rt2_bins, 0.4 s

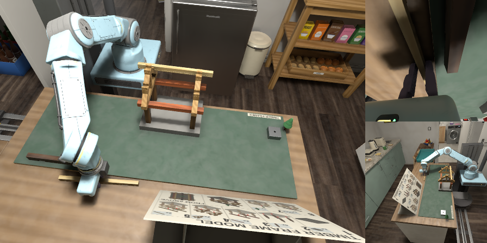R 130 -637 16, 0 0 -100, -5 100 0, 18. Camera 396 -907 727, -3 60 -80, 99 11 4

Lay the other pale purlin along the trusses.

0 128 127 127 128 128 128 254
